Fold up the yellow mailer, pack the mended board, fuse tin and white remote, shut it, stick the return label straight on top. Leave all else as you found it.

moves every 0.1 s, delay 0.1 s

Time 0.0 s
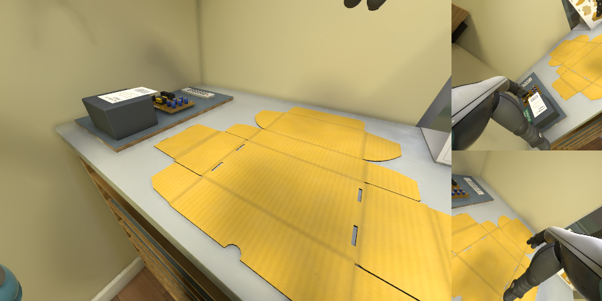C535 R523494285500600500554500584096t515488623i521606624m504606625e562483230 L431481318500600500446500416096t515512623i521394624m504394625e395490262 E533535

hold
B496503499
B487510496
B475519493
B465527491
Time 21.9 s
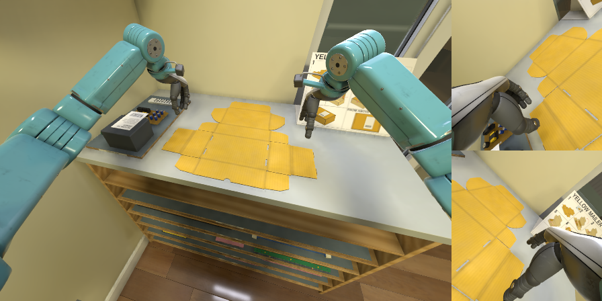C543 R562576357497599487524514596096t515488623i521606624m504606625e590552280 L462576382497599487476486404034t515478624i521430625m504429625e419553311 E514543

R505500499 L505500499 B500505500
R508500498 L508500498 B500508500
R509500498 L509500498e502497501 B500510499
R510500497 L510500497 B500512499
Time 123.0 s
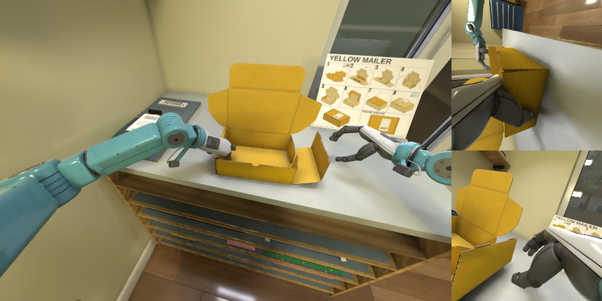C543 R588589347452578541498453588051t514514625i521580626m504580626e625574237 L498604360509573567402495518004t515461623i522442625m504441625e409575300 E514543

R487522503502504503500e497509497 Li498511495
R481527503502504504500
R477526504502504504500
R476516504502502501500 Lt508478491i499511496
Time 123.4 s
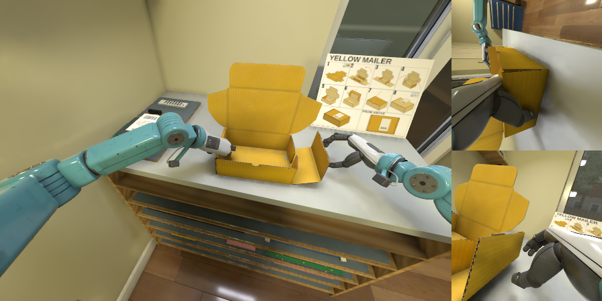C543 R581597347451575545504450587051t514514625i521580626m504580626e623577236 L498604360509574567402495518004t515461623i521442624m505441624e409575300 E514543

R477502505502500498500 Li500511496
R478491504502497494500
R480487504502494491500
R481486504502490488500
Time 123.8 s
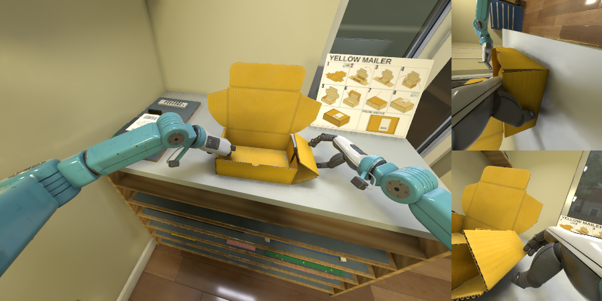C543 R572596349454575548501447585052t514514625i521582626m504580626e619583238 L498604360509574567402495519005t515461624i521442624m505441624e409575300 E514543

R481488504501487488500i501498499
R482492503501486488500i501497499 Lm499501500
R484496502502486489500
R486498502503486489500
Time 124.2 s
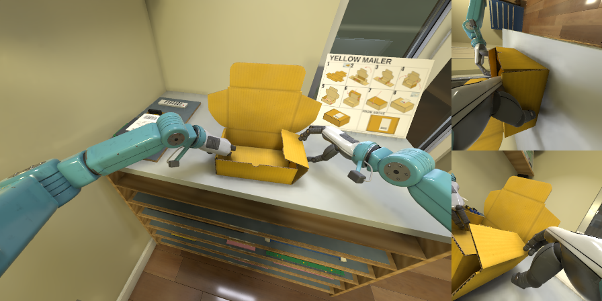C543 R565591349459581542477446581053t515513625i522581625m504581626e620577244 L498604360509574567402495518005t515461624i521442624m504441625e409575300 E514543

R486499502504486490500i500498500m501498499
R486500501504486490500 Li499511497
R488500501504486490500i499498500
R489501501505486490500
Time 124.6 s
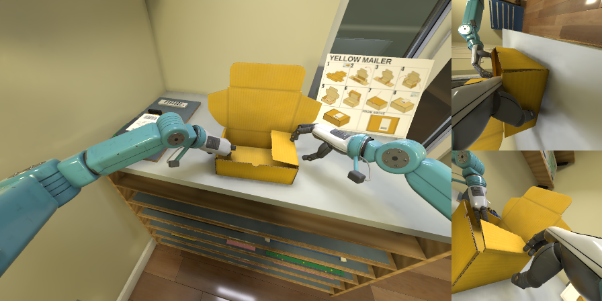C543 R560590349464584540453447570051t515513625i522580625m504579624e619573249 L498604360509574567402495518005t515461624i521442625m504441625e409575300 E514543

R487503500507486490500 Li499511496m501502500
R488504500509487490500i500501501m502503502
R493504500509488491500m501501501
R493504500509488491500m500500501
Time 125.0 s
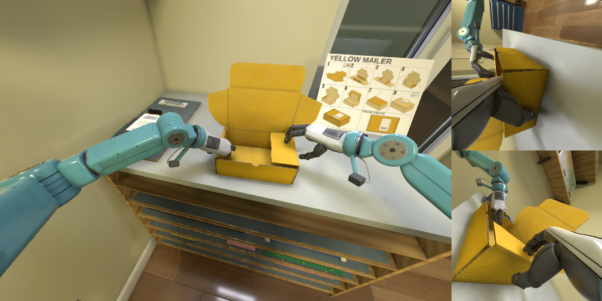C543 R556591348468584544433448553052t515513625i521580625m505580625e617573252 L498604360509574567402495519004t515461624i521442625m505441625e409575300 E514543

R493504500509488490500 Lm500501499
R493503500509488490500 Li500511495
R494503500509489491500
R496503501505493495500
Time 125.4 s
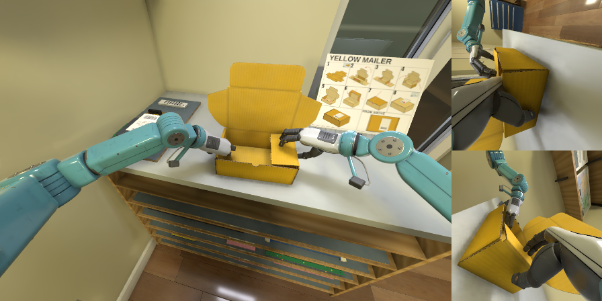C543 R553591348472582550419452533052t515513625i521580626m505580626e615575254 L498604360509574567402495519004t515461624i521442625m505441625e409575300 E514543

Ri501499500
R500501502500500500500i501499499
R500501502
hold
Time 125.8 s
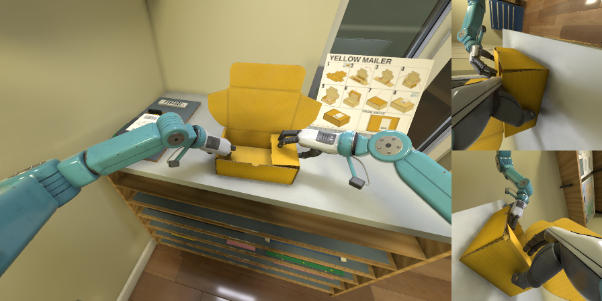C543 R552591347472581552416453528051t515513625i521579625m505580626e614575254 L498604360509573567402495519004t515461624i522442625m505441625e409575300 E514543

hold
R498506503499500492500m499499500 Lt507477491
R496509505500499485500t501506499i500497500m500498499
R497511506501497483500t501507499i499496500m500497499
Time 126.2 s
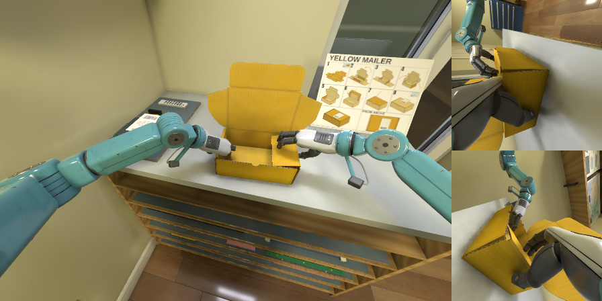C543 R551593348478583551413459528051t515513625i522579625m504580626e614574255 L498604360509573567402495519004t515461624i522442625m505441625e409575300 E514543

R500514507502496484500t501507499i499496500
R502515507504496486500t500505500i500496500m500497500e498494506 Lm499501499
R502515507507496489500t500504500i500496500
R503515505509497492500i500496500m500497500 Li499512496
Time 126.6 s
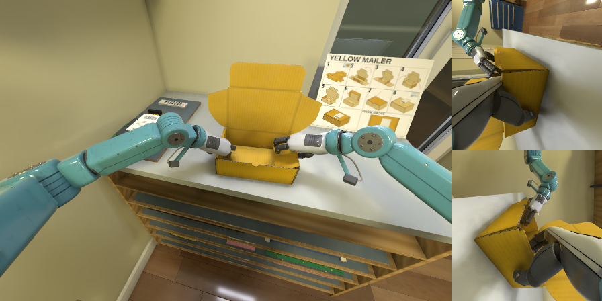C543 R552598350493583555405478521041t515520624i521575625m504576625e613571259 L498604360509573567402495518004t515461624i522442625m504441625e409575300 E514543

R504515504509497495500t500504500i500496500m500497500 Lt507478490
R506516502506495497500t500504500m500497500
R507516502504494499500t500505500i500496500m500497500 Lm501501500
R505516500502495500500t500506499i500494499m500497499
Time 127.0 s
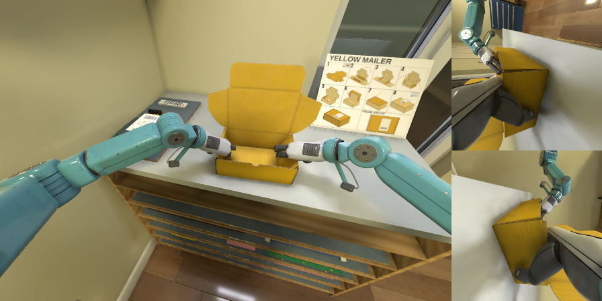C543 R554603351494577564402482513034t515524624i521573625m504573625e613573257 L498604360509573567402495518004t515461624i522442625m504441624e409575300 E514543

R503517499t500506499i500492499m500496500
R503522497t500507499i500492499m500496500
R503526496t501507499i500492499
R503526496t501509498i500491499m500496499 Li499513495
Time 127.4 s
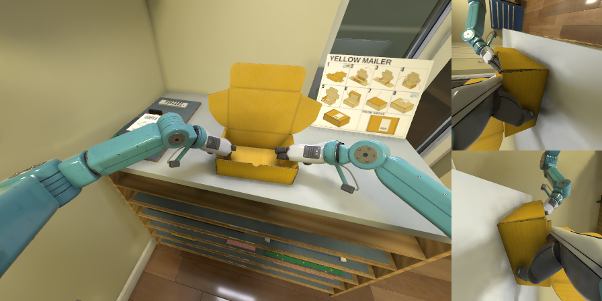C543 R554604351492576564402481511027t514528624i520570625m504569625e613575257 L498604360509573567402495518004t515460624i522441625m504440625e410575300 E514543

R504525497500498499500t502510497i500490498m500496499 Lt507479490m500502499
R505520496495497501500t503511497i500490498m500495499
R506514494490495502500t504512497i500490498
R506506494488494504500t504512497i501490498m500495499
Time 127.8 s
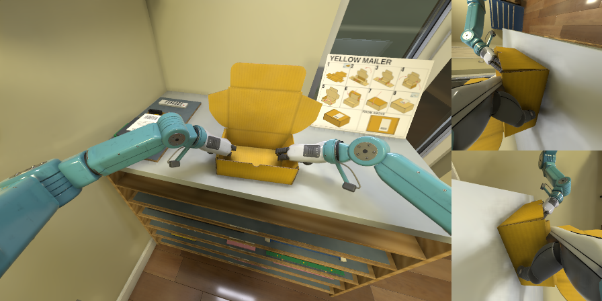C543 R554605350492582557402482512022t512530623i520568625m504567625e613574258 L499604360509573567402495518004t515461623i522442625m504441625e410575300 E514543

R506500495488495505500t504513497i501489497 Lt507479491
R505499497493496504500t504514496i500488496m500494498 Li498513494
Rt503513496i500486496m500493498
R501500501500499501500t503513496i499485496m500492498
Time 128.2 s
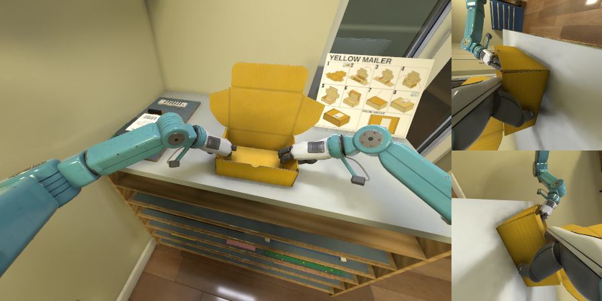C543 R555605347487589544402480510017t513535622i521567625m504566625e611571261 L499604359510573567402496519004t515460623i521441625m504440625e409575300 E514543

R501500501t503514496i500485496 Lm500503500
Rt503515495i499484495m500492497 Lt508480492
R501500502501500501500t503517494i499484495m500492497 Li500514495
R501502504506501500500t503518493i499483494m500491497e504500495 Lt508481492
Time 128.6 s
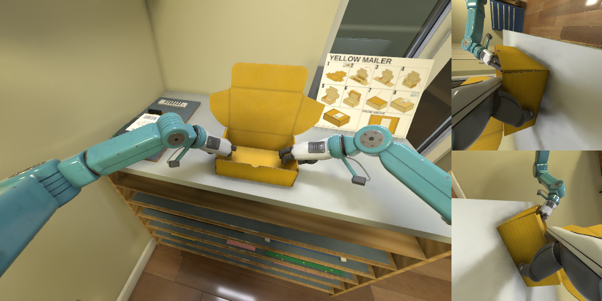C543 R555605347486588545402480509014t513535622i521564625m504564625e611571261 L499604359510574567402496519004t514460623i520441625m504440625e409575300 E514543

R501503506511502498500
R501504507513503497500t503520493i500483494 Li499515494m500503498
R500506508514503497500t501521492m501493497 Lt508481492
R500510506512502498500 Lm500504498
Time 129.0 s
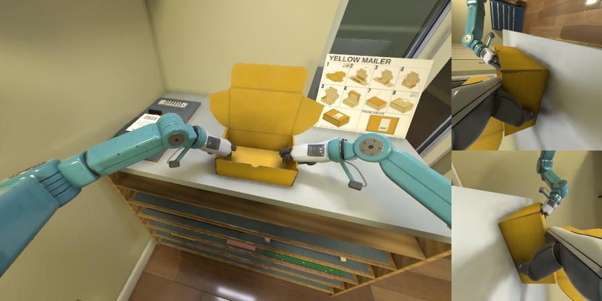C543 R556605349490582556402481510007t519537622i521558624m504559624e613572258 L498604360510573567402495519004t515460623i522441625m504441625e409575300 E514543

R499515504509501498500t495519493i499491497m500496499
R498519503t497516494
R498522502t496514495i499494498m500498500
R498522502t496510496i499496498m500499499 Li498516494
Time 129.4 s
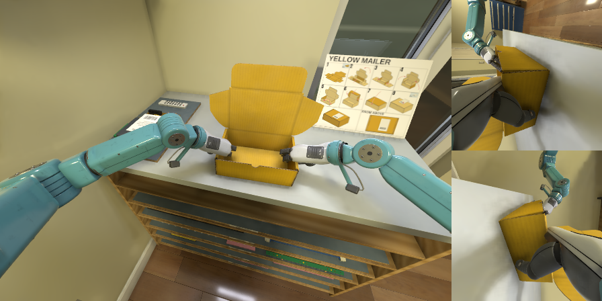C543 R556605350493579561403481512005t521537623i521556624m504558624e614573257 L498604360510573567402495519004t515460623i522441625m504441625e409575301 E514543

Rt496507498i499498499m500500499 Lt508482493
Rt496505499i500499500m500501500
hold
Rt497508498i500497499m500499500
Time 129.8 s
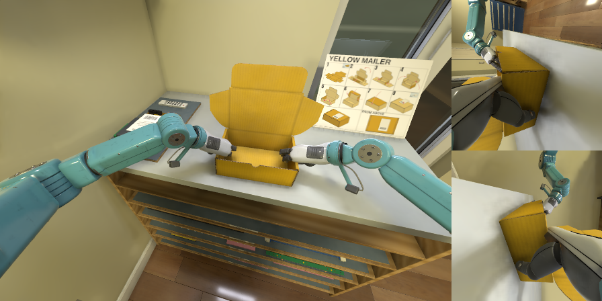C543 R556605350492579561403481512007t519536623i521557624m504559624e614574257 L499604360510574567402496519004t514461624i520442625m504441625e409575301 E514543

R498521501t497508498i500498499m500499500
Rt497506498i500499499 Lt509482493
R498520501504498498500t498504499 L497518502502500502500
R498516500500498496500t499502499 L497514502497501502500t508485493i501512494m501500499
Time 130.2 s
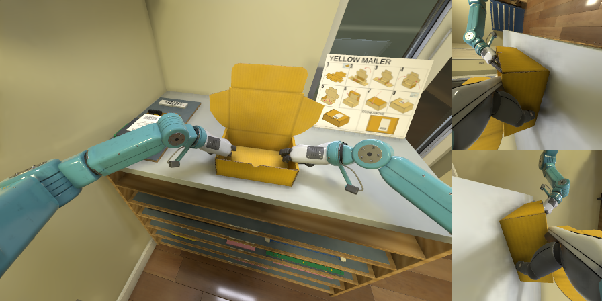C543 R556605350492579561403481512007t518536623i521557623m504559624e614574256 L499604360510574567402495519004t515461624i520442625m504441625e409575301 E514543

R498511499495498494500t500499500i500501500m500501500 L497510501492502502500t509483493i501514494m501502499
R497506499492498494500m500502500 L498505500488502502500t508486493i501512494m501500499
R497500499491498495500 L498501498486502502500t507487494i500511495m500499500
R498495499491499495500m500501500 L499498497486502502500
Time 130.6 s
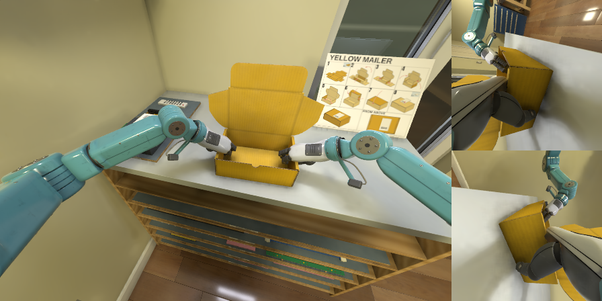C543 R555605348495586551401488511009t518535623i521558624m504560624e612571259 L498604358510583555403496522004t517461623i522442624m505441624e411573302 E514543

R499491498490499495500i500499500m500499500 L500494498485502502500t504487495
R499489498489499495500t501501500m500499500 L501491498485502501500t503488495
R498490498489499496500 L501491498486502501500t501489496
R499494499493500497500 L501495499m500499500
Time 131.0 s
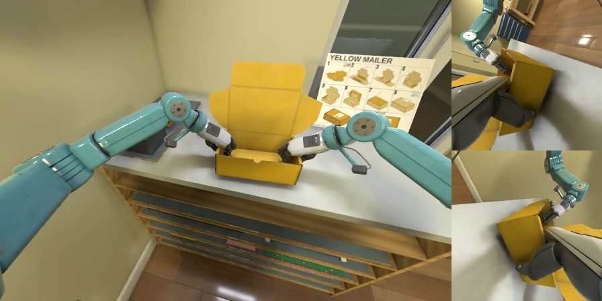C543 R555602346501593537401497511010t519534624i521558624m504559624e609565265 L498601357509593536403500526005t519460623i523441624m505439624e415569305 E514543

R500498500497500499500t500502499 L501499499497501500500t500490497
Lt500490497i498511496
Rt496498501i500502502m500500502 Lt498498500i498503499m499501501
Rt496497501i500500502m500498502 Lt497503501i498498501m499503501
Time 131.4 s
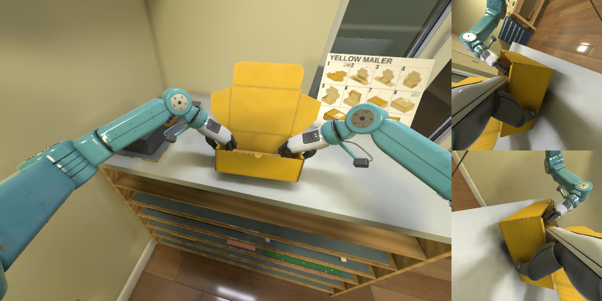C543 R555601346502595533401499511010t519534623i521558624m504559624e608563267 L498601356510594532404501527006t518461623i522441624m505439624e418568307 E514543

Ri500499501m500497501 Lt498504501i499497501
Ri500495500m500495500 Li500497501m500504500
Ri500494500m500494500 Lt499502500
Rm500495500 Lt500494498i500504499m500502499
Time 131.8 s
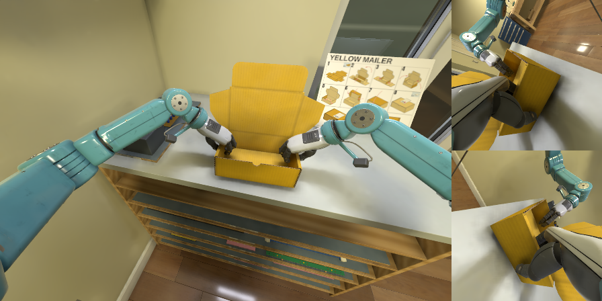C543 R555601346502594533401499511010t515531624i521557626m504556626e608563267 L499601356510594531404501527010t516465624i521438625m504441626e418568307 E514543

Rt500504499i500497499m500499499 Lt501486496i500509498m500504498
Rt501511497i499494497m500498498 Lt502482494i499512496m501506497
Rt501517495i499491495m500496497
Rt501518494i499489495m500495497 Lm501507497
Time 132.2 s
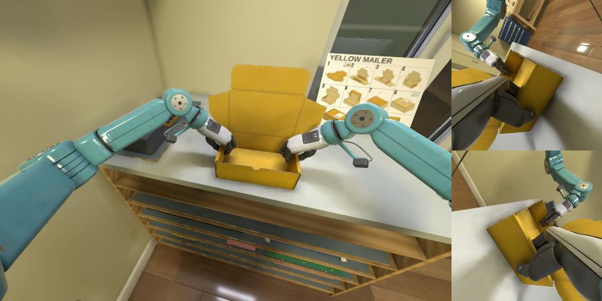C543 R555601346502594533401499511006t516533624i521554625m504554625e608563267 L498601356510594531404501527004t516461623i521441625m504442625e418568307 E514543

R500500500m500494497 L500499500i500509497m500507497
R500495500i499488495 L500494500t501485494
R500489499 L500489500
R498489497 L498489499
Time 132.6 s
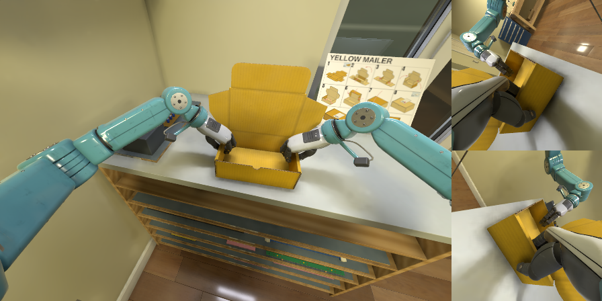C543 R555599346502595533401499511004t515534624i521554625m504553625e608563267 L498599356510594531404501527004t516461623i521441625m504442625e418568307 E514543

R496492495500501500500 L496492496
R492495490500502500500 L493495493500502500500
R489496486500503500500 L491496491500503500500
R486498482500503500500 L488497488500503500500
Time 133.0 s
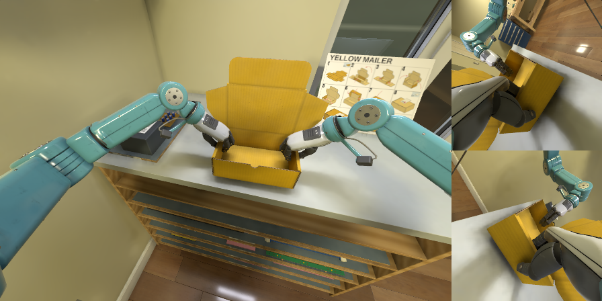C543 R553596343503594533401499513004t515534624i521554625m504553625e609561266 L496596354510594531404501529004t516461623i521441625m504442625e416566306 E514543

R484499479500503500500e509498493 L486499486500503500500
R484500478500503500500 L485501485499503500500
R484500479499503500500 L486500486499504500500
R485500481499503501500 L487500487500503500500
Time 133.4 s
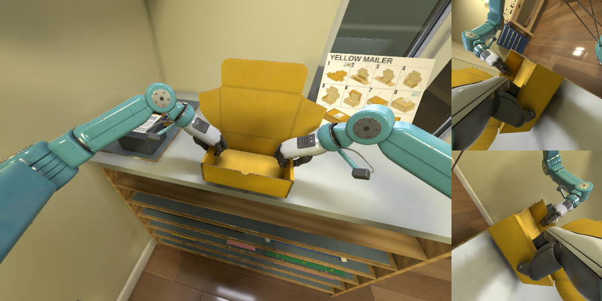C543 R546595334505594533402499517004t515534624i521554625m504553625e613561263 L491595348512595530406501533004t516461623i521441625m504442625e409566303 E514543

R487500483500503501500 L489501489500503500500
R491501488 L492500492
R495501493 L495500495
R498500497 L498500498500501501500
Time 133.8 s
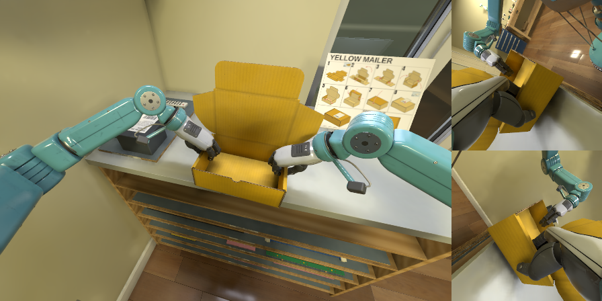C543 R541595328505594532402498521004t515534624i521554625m504553625e614561261 L486595344513594530407501536004t516461623i521441625m504442625e404566300 E514543

hold
L500500500500500500500
R500500500
hold
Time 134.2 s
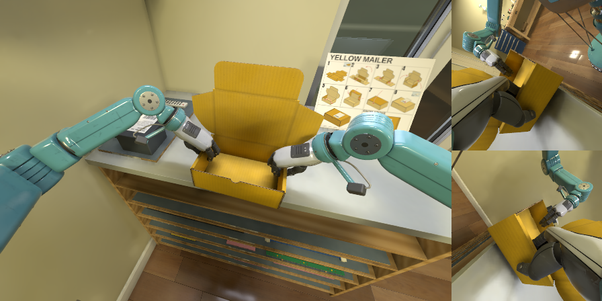C543 R541595327505594532402498521004t515534624i520554625m504553625e614561261 L486595343513594530407501537004t516461623i521441625m504442625e404566300 E514543

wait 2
R500499499
R500499498 L500500499
R500499498500501499500
hold
R500500500500500500500
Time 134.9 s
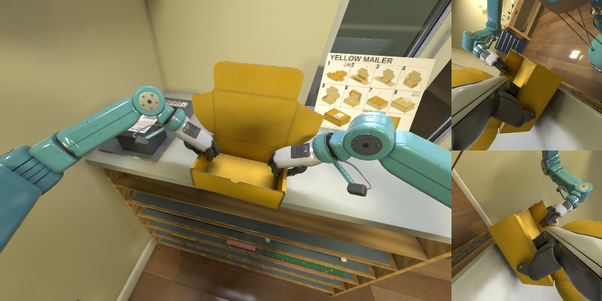C543 R541595326506594532402499521004t515534624i520554625m504553625e614561261 L486595343513594530407501537004t516461623i521441625m504442625e404566300 E514543

hold
B502500499
B510499494
B524497486
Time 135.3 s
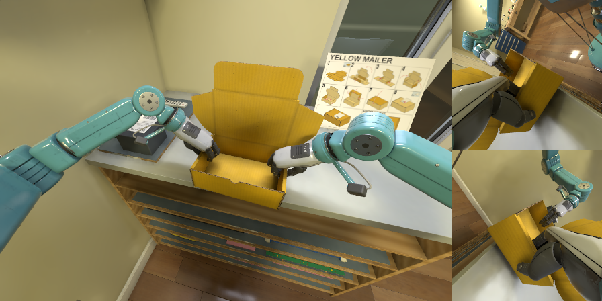C543 R541595326506594532402499521004t515534624i520554625m504553625e614561261 L486595343513594530407501537004t516461623i521441625m504442625e404566300 E514543

B539495478
B550494472
B555493469
Rt500516494m501495498 B555493468
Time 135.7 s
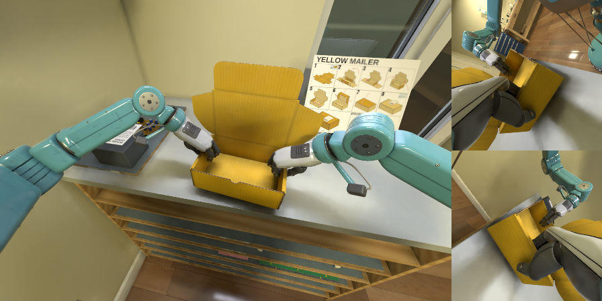C543 R541595326506594532402499521004t515534624i520554625m504553625e614561261 L486595343513594530407501537004t516461623i521441625m504442625e404566300 E514543

B551493470
B543494475
B531496482
B516498490
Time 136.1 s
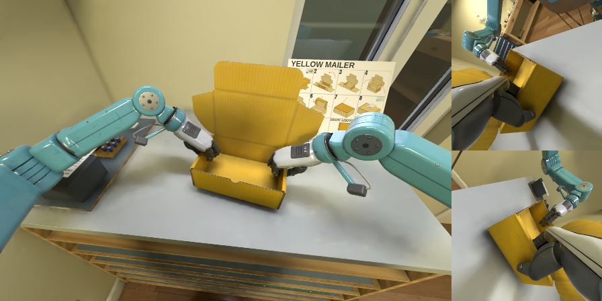C544 R541595326506595532402499521004t515535624i521554625m505554625e614561261 L486595343513595530407501537004t516461623i521441625m504442625e403566299 E514543

hold
hold
hold
hold
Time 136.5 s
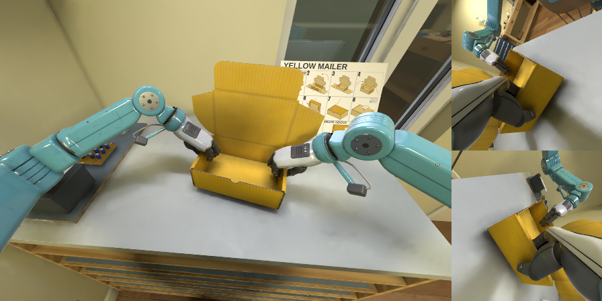C543 R541595327506594532402499521004t515535624i521554625m505553625e614561261 L486595343513594530407501537004t516461623i521441625m504442625e404566300 E514543

hold
hold
R500505500 L500505500
R500510500 L500510500
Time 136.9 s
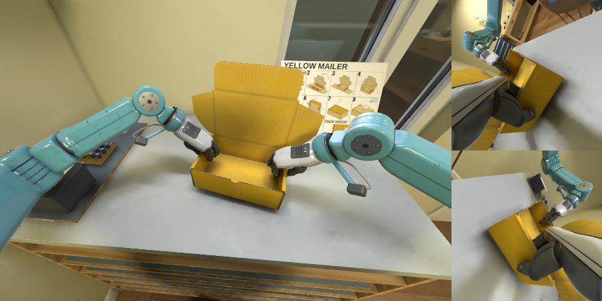C543 R541595326506594532402499521004t515535624i521554625m505553625e614561261 L486595343513594530407501537004t516461623i521441625m504442625e404566300 E514543

R500513500 L500512500
R500511500t500512496i500492497m500496498 L500511500t501489496i500507498m500505498
R500507500t500504499i500497499m500499499 L500508500t500496499i500502499m500502499
Rt500499500i500501500m500501500 Lt500501500i500499500m500499500
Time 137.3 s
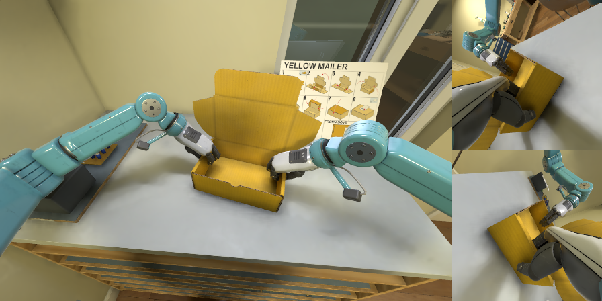C543 R541600327506594532402499521004t515534624i521554625m505553625e614564260 L486600343513594530407501537004t516461623i521441625m504442625e403568299 E514543

Rt500499500m500501500 Lt500501500i500499500m500499500
Rt500498500i500502500m500502500 Lt500502500i500498500m500498500
Rt500498500i500502500m500502500 Lt500502500i500498500m500498500
Rt500494500i500508500m500507500 Lt500507500i500494500m500494500
